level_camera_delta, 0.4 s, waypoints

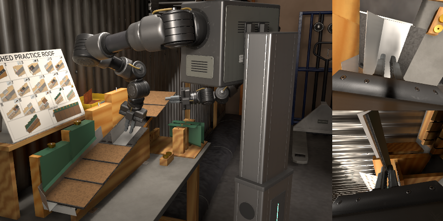R 5 371 1760, -100 8 2, 8 98 19, 6. L -170 442 1467, -26 92 30, 91 33 -25, 14. Base. Camera 652, 0 24 97, 100 1 0

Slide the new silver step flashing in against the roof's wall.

R499497497500500502495 L477514509500500500500 B500500500
